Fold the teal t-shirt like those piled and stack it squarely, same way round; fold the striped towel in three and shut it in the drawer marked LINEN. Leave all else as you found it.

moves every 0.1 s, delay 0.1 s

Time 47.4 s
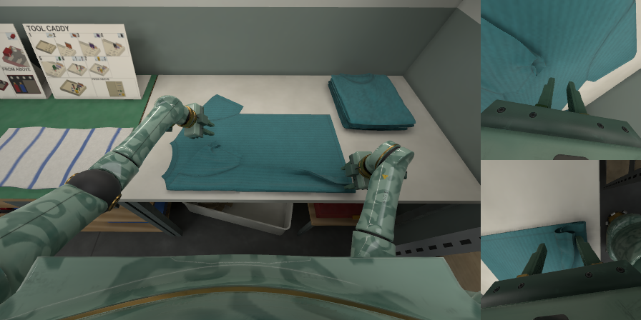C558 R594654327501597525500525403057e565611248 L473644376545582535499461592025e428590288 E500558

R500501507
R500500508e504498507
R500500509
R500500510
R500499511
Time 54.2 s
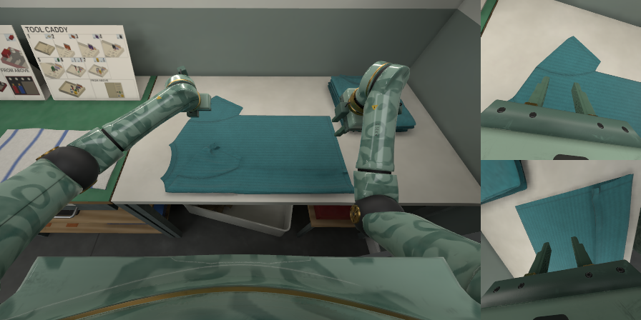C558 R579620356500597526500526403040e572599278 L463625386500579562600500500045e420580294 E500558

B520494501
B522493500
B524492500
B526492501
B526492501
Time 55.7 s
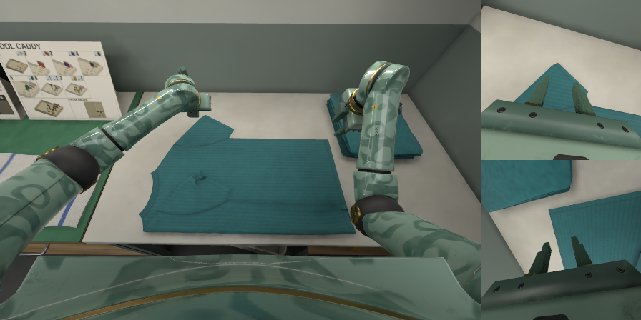C558 R579620355500597526500526403040e571599277 L463625386500579561600500500045e420580294 E500558

hold
hold
hold
hold
R500503500e492503502 L500503500e503508498
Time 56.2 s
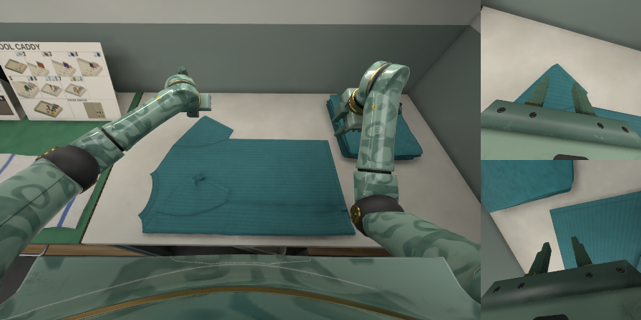C558 R579620355500597526500526403040e571599277 L463625386500579562600500500045e420580294 E500558

R499510499e480510504 L500510499e507521495
R499518499e473517505 L500518499e509531494
R499524500e470519506 L499524500e510536494
R500525500e473519506 L500526500500500500500e510535495
R500521500e480518506 L500522500e508532496
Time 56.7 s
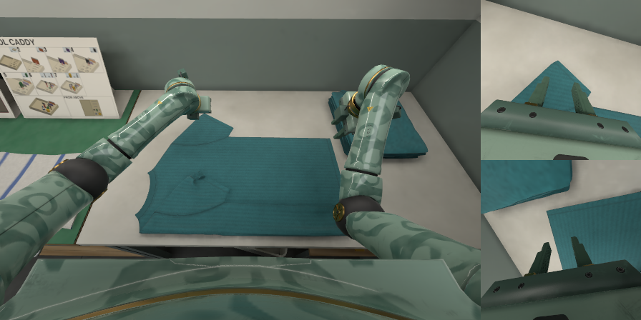C558 R579623353499597525500525403040e558600278 L463628384500579561600500500045e424588289 E500558

R500518500e485518506 L500518499e506530497
R500518499499500500500e486518506 L500518499e506529497
R499519499e484517507 L500519500e508530497
R499518500e482516507 L501518500e511531496
R500513500e483515509 L499512500e512531496
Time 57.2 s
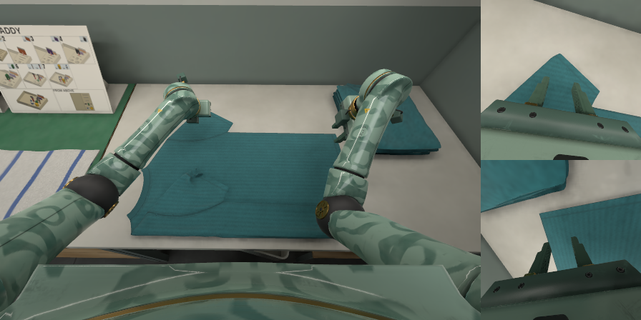C558 R579622350499597525500525403040e551598277 L463628381500579561600500500045e427592284 E500558

R500504500501500499500e484506508 Le512522496
Re490499504
R500498499500500500500
hold
hold
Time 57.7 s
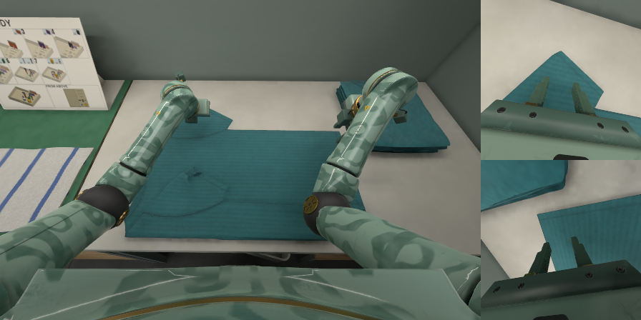C558 R579620348500597526500526403040e545595278 L463625379500579561600500500045e431595281 E500558

R502503503499500500500 L501501503
R503504506498500500500e511500505 L501501506
R504504509497500500500e516499506 L501501509
R505505510496500500500e515497508 L500501510
R506506510496500500500e512494510 L500502511
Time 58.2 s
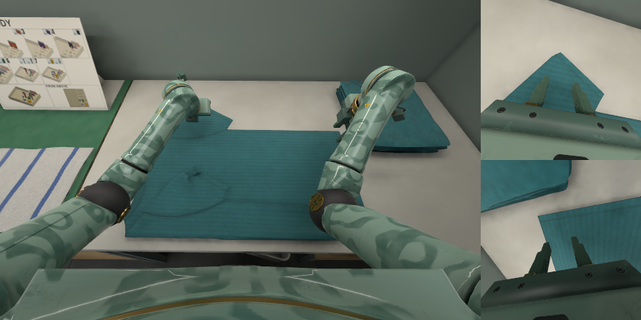C558 R580622351500598522500522402040e550595281 L463626382500579561600500500045e433593284 E500558

R505507510496500500500 L500503511
R505506510496501500500 L500502511
R505507509496501500500 L501503511
R505508509496500500500 L501504510
R504508508496500500500 L501504509
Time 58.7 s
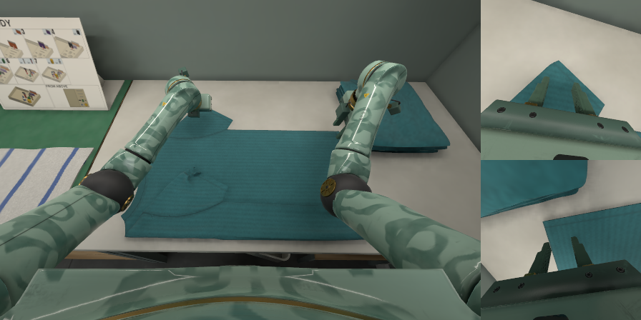C558 R583626357500599513500513401040e555589287 L463628388500579561600500500045e435589288 E500558

R503507505495500500500 L500504508
R502507503495500500500 L500504508501501500500
R501507502497500500500 L500504507
R501508501498500500500 L500504505500500500500
R501507501498500500500 L500504505
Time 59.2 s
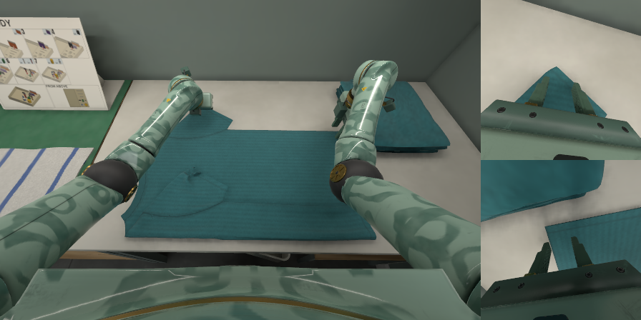C558 R585631360500600505500505400040e558586291 L463630393500579562600500499045e438585291 E500558

R500506501498500500500 L500505504
R500506500498500500500 L500505503
R500506500 L500504502
R500505500499500500500 L500503502
R500504499499500500500 L500503501
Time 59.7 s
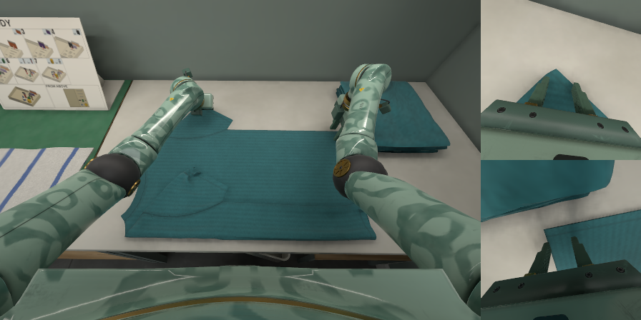C558 R585634360500600501500501400040e559584292 L463633395500579562600500500045e439584293 E500558

hold
hold
hold
hold
L500500500
L500501500
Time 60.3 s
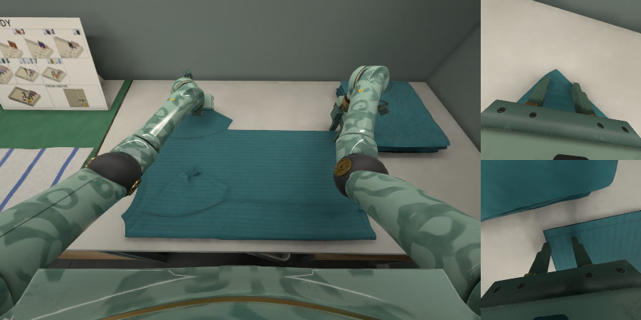C558 R585635360500600500500500400040e559584293 L463634395500579562600500500045e440583293 E500558

L500502499
L500503499
L500504500
L501504500
L500505499500500500494
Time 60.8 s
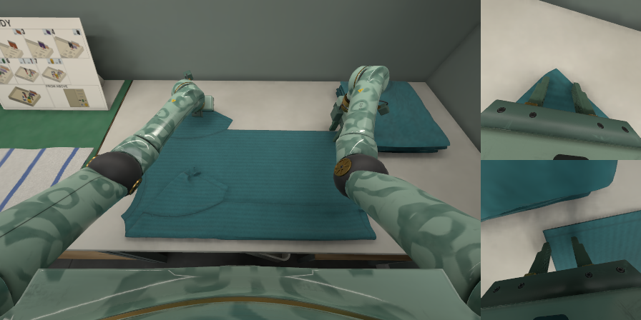C558 R585635360500600500500500400040e559584293 L463635396500579562600500500045e440583294 E500558

hold
hold
hold
L499504499499500500496
hold
L499504499499500500494
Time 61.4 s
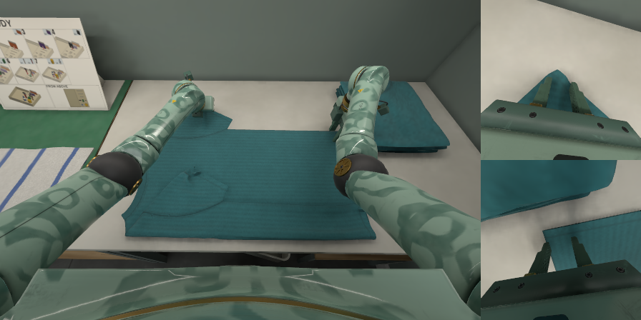C558 R585635360500600500500500400040e559584293 L463635396500578562600500499036e440583294 E500558

hold
L499504499499500500496
hold
L499504499499500500495
hold
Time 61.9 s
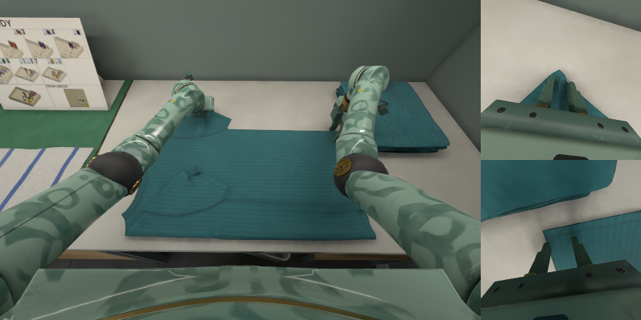C558 R585635360500600500500500400040e559584293 L463635396500578562600500499026e440583294 E500558

L499505499499500500495
L499504499
L499504499499500500495
hold
L499504499499500501493
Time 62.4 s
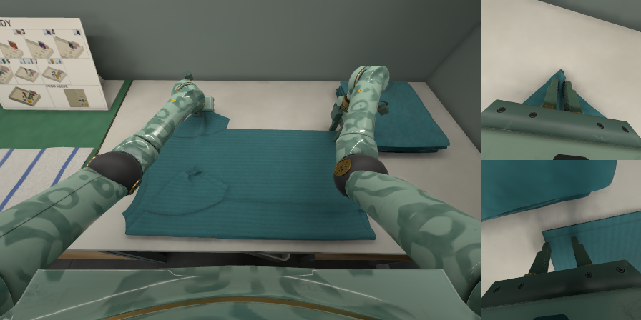C558 R585635360500600500500500400040e559584293 L463635396501578562600500499013e440583294 E500558

L499504499499500501493
hold
hold
hold
hold
L499505499
hold
L499504499
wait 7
L499505499
hold
L499504499
hold
hold
hold
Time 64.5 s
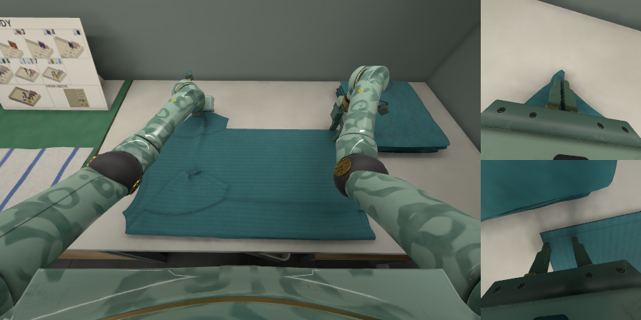C558 R585635360500600500500500400040e559584293 L463635396500578562600500499004e440583294 E500558

hold
hold
L499505499
hold
L499504499
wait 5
L499505499
hold
L499504499
hold
hold
hold
hold
L499505499
hold
L499504499
hold
hold
hold
L499505499
hold
L499504499
hold
hold
hold
L499505499
hold
L499504499
hold
hold
R500501500
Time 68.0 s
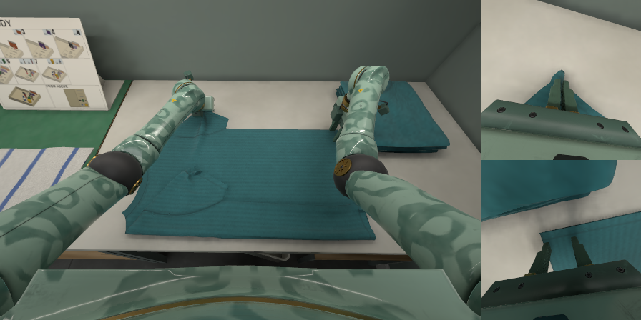C558 R585635360500600500500500400040e559584293 L463635396500579562600500499004e440583294 E500558

R500502500
R500503500
R500504500
R500504501
R500503501
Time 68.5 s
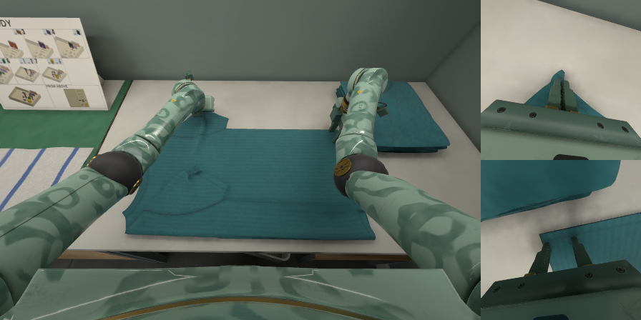C558 R585637360500600500500500400040e560584293 L463635396500579562600500499004e440583294 E500558

R500503499500500500493
R500504498
R500504498500500500490
R500505497
R500504496499500500490
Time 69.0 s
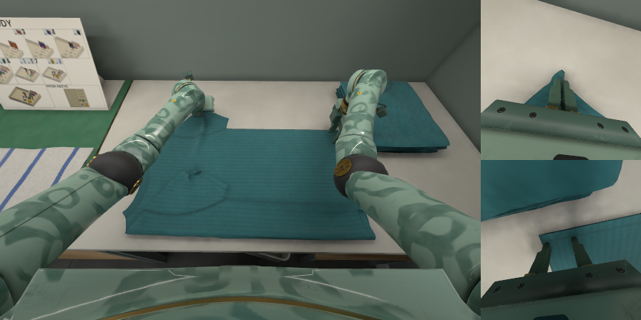C558 R585638360500600501499501400032e560584293 L464635396500578562600500499004e440583294 E500558

R500504497499500500495
R500504497500500500490
R500504496
R500504496500500500497
R500504496
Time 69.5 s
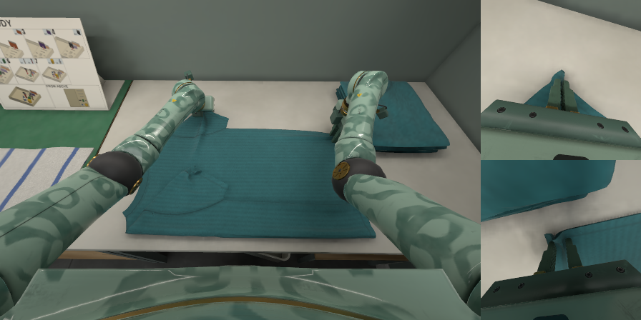C558 R585638359500600501499501400018e559586292 L464635396500578562600500499004e440583294 E500558

R500504497499500500495
R499504496
R499504496500500500494
R500504495500500500494
R500504495
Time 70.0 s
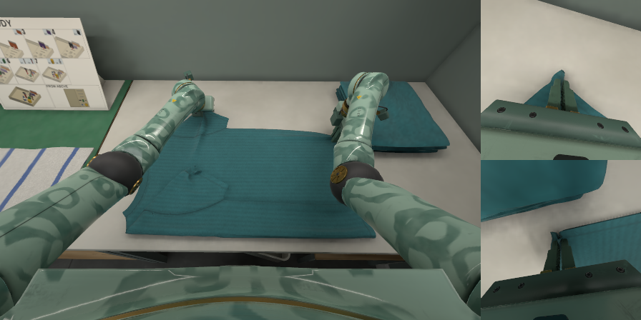C558 R585638357500600501499501400005e558587290 L464635396500578562600500499004e440583294 E500558

hold
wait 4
R499503499
L499503498
R499502499
R500501499 L499502498
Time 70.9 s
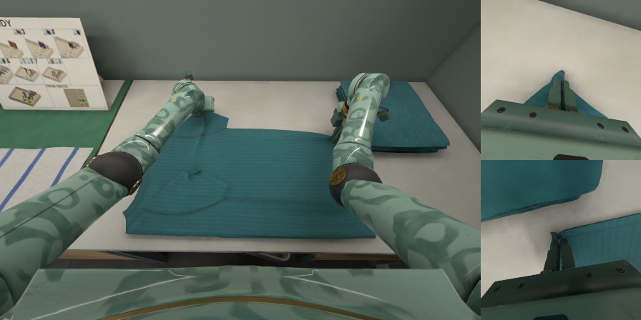C558 R585638356500600501499501400005e558588289 L463635396500579562600500499004e440583294 E500558

hold
hold
L500502499
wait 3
Re506502498
Re511504496
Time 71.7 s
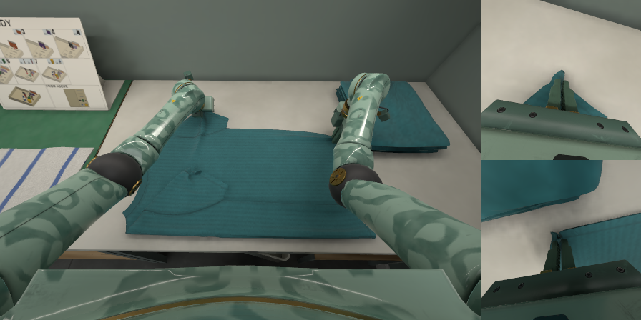C558 R585638356500600500499500400005e559588289 L463635395500579562600501499004e440583293 E500558

R500501499e511504496
R500499499e507503498 L500500498500500499500
R500498499 L500498498
R500496499 L500495497499500499500
R500494499 L500492496
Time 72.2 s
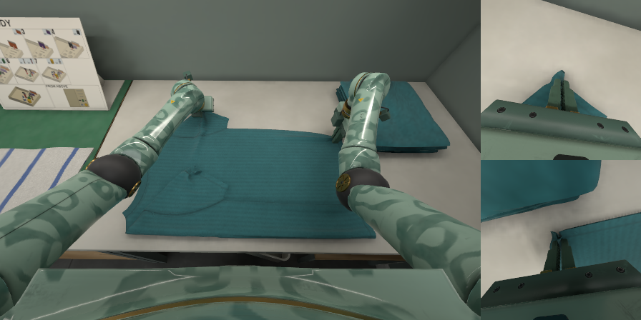C558 R585637356500600500500500400005e562589288 L464634394501579561600499499004e439584292 E500558

R500494498 L499490495499500499500
R500494498 L499488493
R500493497 L500485489499500499500
R500493496 L500481486
R500493495 L500478482500499498500
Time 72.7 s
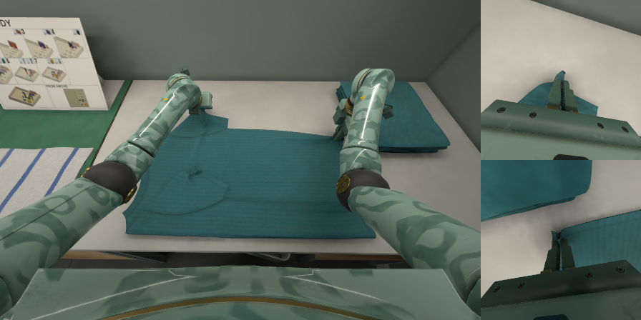C558 R585633354500600500500500400005e562590287 L463627389503580560600498499004e436588289 E500558

R500493494 L499476480
R500493494 L499476478499500499500
R500492494 L500477478498500499500
R500492494 L500477478498500498500
R501493494 L500478478499500498500
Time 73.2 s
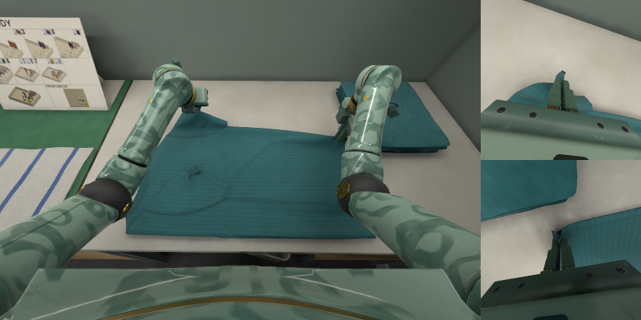C558 R585629352500600500500500400005e563592285 L463614378505580559600494499004e433594283 E500558

R501493494 L499478477499500499500e497506492
R500492494 L499479477499500499500
R500493493 L500479476499500498500
R500494493 L500481475498500498500
R500495493501500500500 L500482475498500498500
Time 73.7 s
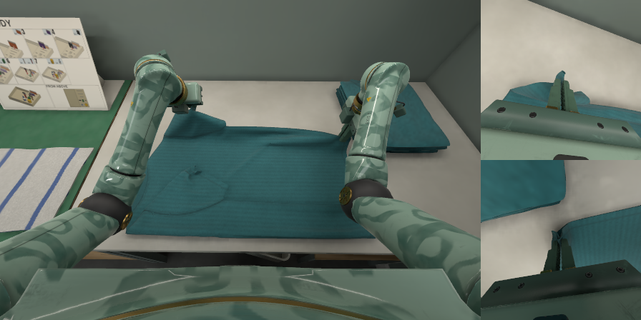C558 R585626348500600500500500400005e565594283 L463602365508581558600491499004e433598278 E500558

R500495493502500500500e507506492 L500484474
R500495492502500500500 L500485473499500499500
R500496492503500500500 L500486472498500498500
R500497492503500500500 L500489473498500498500
R500499492503500500500 L500493473498500498500
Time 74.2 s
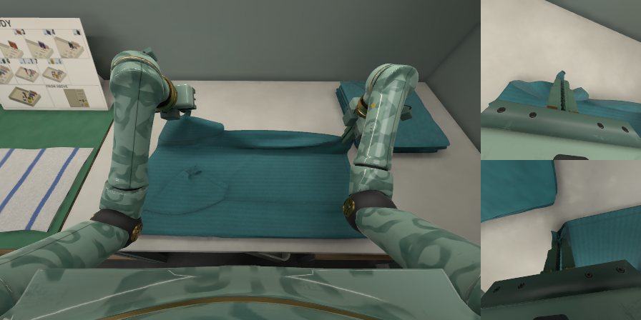C558 R585623344500600505500505400005e567598278 L463595350511582557599488499004e439602272 E500558

R500500493504500500500 L500498474e509509486
R500500493505500501500 L500503475499500499500
R500502493505500500500 L500508475499500498500
R500502494504500500500 L501510476498500498500
R500503494504500500500 L500512477498500498500
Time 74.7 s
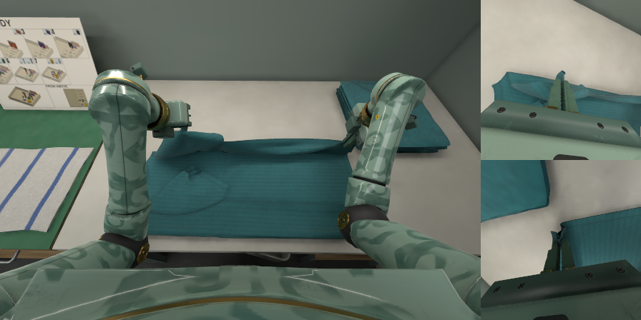C558 R585624340500599514500514401005e563602272 L463597336514582555599484499004e442607262 E500558

R500503495505500500500 L500514478499500498500
R500503495505501500500 L500515478499500498500
R500502495505501500500 L500515479
R500503495504500499500 L501517480498500499500
R500503496504500499500 L500519481498500498500
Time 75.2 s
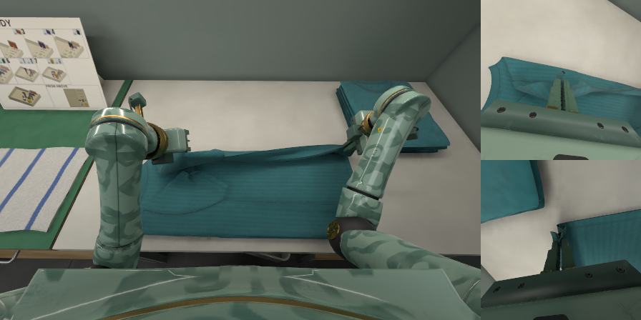C558 R585625338500597523499523403005e557604267 L463605324516583553598481499004e437611247 E500558

R500504496504500500500 L499520482499500498500
R500504496504500500500e497504490 L500520483
R500504497504500500500e498504490 L500520484499500498500
R500504497504500500500 L500518485
R500504497504500500500 L500517487499500498500
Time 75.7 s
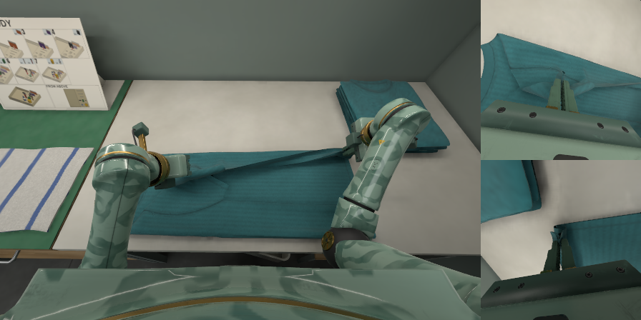C558 R585628336500595531499531405005e554606262 L463616315519583552598478500004e428612233 E500558

R500503497504500500500 L500515488
R500503498504500500500 L500514489499501499500
R500504498503500499500 L500513490
R500504498503500499500 L499514491499500499500
R500504499503500500500e500503492 L500513491499500498500
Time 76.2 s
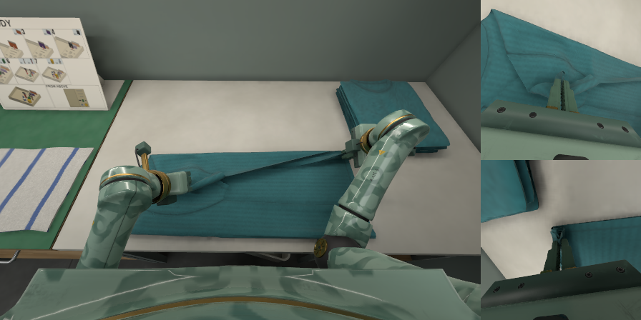C558 R585630335501593537499537407005e550607259 L463625310521584551597476500004e423610224 E500558

R500503499503500500500e504504491 L500511492
R500503498503500500500e502504491 L500510493500500499500
R500503499503500500500e502503491 L500510494
R500502499503500500500e503502492 L500508495500500499500
R500501499 L500504497
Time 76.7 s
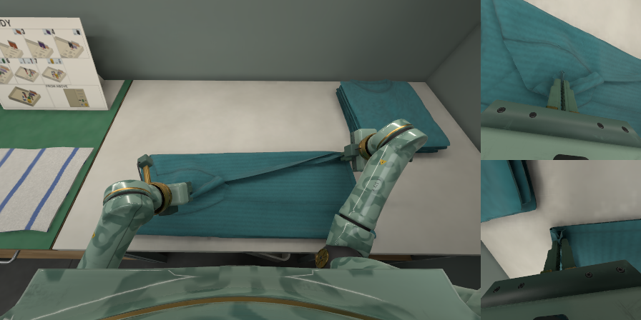C558 R585632335500591542499542409005e551609254 L463630306523583550597474500004e420609218 E500558

hold
hold
hold
L500493505
L500487510
L500484512
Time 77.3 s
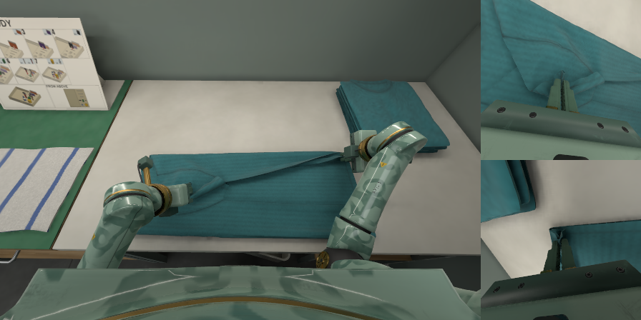C558 R585632335500591542499542409005e551609254 L463630307523583550596474500004e420609219 E500558

L500482514
L500480516
L500480517
L500480519
L500481521
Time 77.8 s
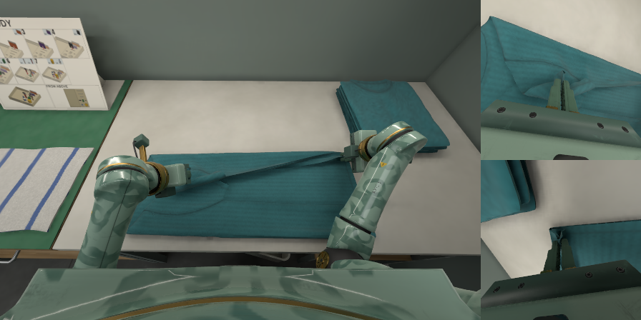C558 R585632335500591542499542409005e551609254 L463619316523583550596474500004e426612234 E500558

L501480523
L500479525
L500479529
L501478533
L501478534500500500500
